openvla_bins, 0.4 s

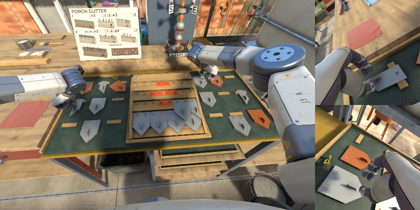R 291 -168 767, 4 49 87, 100 -10 1, 20, tips 15 30 124, 23 65 125, 7 64 125, -10 40 66, -22 39 59. L -446 -2 654, -8 53 84, 99 -2 10, 19, tips 15 -29 124, 23 -64 126, 6 -64 125, -10 -40 66, -21 -39 59. Base. Camera 558, 0 -65 -76

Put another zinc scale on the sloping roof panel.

126 132 146 129 128 128 54 128 128 128 128 128 128 128 128 128 128 128 128 128 128 128 128 128 128 128 128 128 53 128 128 128 128 128 128 128 128 128 128 128 128 128 128 128 128 128 128
